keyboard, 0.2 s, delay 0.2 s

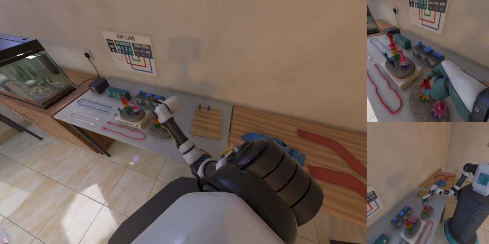R -172 553 514, -53 85 -4, -8 0 100, 8, tips 15 30 124, 15 62 125, 6 44 67, -10 41 60, -22 41 55. Base. Head -40 51. Camera 705, 0 78 63, 100 0 0

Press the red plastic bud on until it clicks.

> d7 r11 w1 l1 z2 thumb 0 -2 0 middle 0 0 1 ring 0 0 1
